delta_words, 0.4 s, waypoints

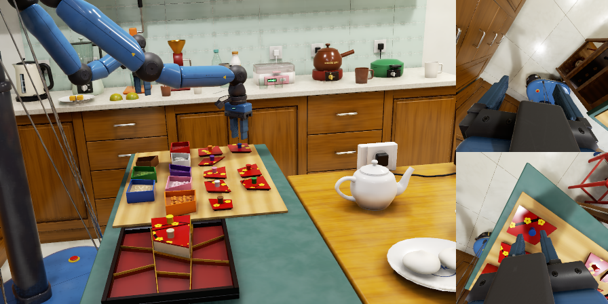R 19 464 1649, 0 100 0, 76 0 -65, 34. L -419 364 2132, 0 100 0, 57 0 -82, 94. Base. Camera 531, -2 31 95, 100 5 0

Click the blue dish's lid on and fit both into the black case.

R left 1 down 32 near 1 tipaway 0 L right 0 B500500500
